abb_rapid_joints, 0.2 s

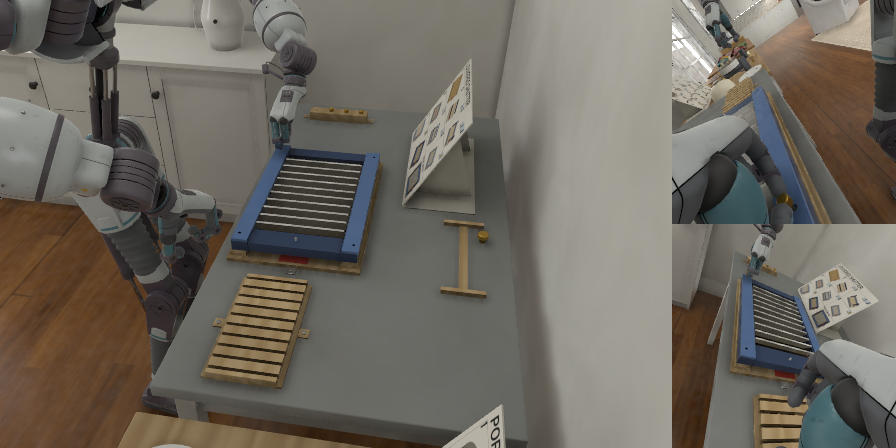R joints 73 107 -91 127 116 -40 -63, 337 -452 992, 0 0 -100, 47 88 0, 29, tips 24 24 134, 24 93 136, 9 55 93. L joints 48 73 -74 127 90 -41 -53, 353 194 868, 0 -7 -100, 1 100 -7, 1, tips 25 -42 133, 27 -71 135, 9 -56 78. Torso joints 555. Base. Camera 757 -1329 1736, -13 80 -59, 99 16 0
T_ROB_R: MoveAbsJ [72.8,106.7,-90.8,126.5,116.2,-39.9,-63.1], vmax, fine, tool0;
T_ROB_R: g_MoveTo 29.4;
T_ROB_R: Set_thumb [23.9,23.8,133.7];
T_ROB_R: Set_index [24.4,92.6,135.5];
T_ROB_R: Set_middle [8.6,54.6,93.0];
T_ROB_L: MoveAbsJ [47.6,72.9,-74.3,127.2,89.5,-40.8,-52.6], vmax, fine, tool0;
T_ROB_L: g_MoveTo 1.3;
T_ROB_L: Set_thumb [24.5,-41.7,132.5];
T_ROB_L: Set_index [27.1,-70.7,135.1];
T_ROB_L: Set_middle [8.7,-56.1,78.1];
Set_torso [555.0];
Set_base [0.0,0.0,0.0];

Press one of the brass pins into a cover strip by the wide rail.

T_ROB_R: MoveAbsJ [72.8,106.6,-90.8,126.5,116.1,-39.9,-63.1], vmax, fine, tool0;
T_ROB_R: g_MoveTo 29.5;
T_ROB_R: Set_thumb [24.0,23.9,133.7];
T_ROB_R: Set_index [24.5,93.6,135.5];
T_ROB_R: Set_middle [8.6,54.4,92.3];
T_ROB_L: MoveAbsJ [47.3,72.6,-74.4,126.8,89.3,-40.5,-52.9], vmax, fine, tool0;
T_ROB_L: g_MoveTo 0.0;
T_ROB_L: Set_thumb [25.4,-46.5,130.6];
T_ROB_L: Set_index [27.9,-66.0,133.1];
T_ROB_L: Set_middle [8.7,-56.1,77.9];
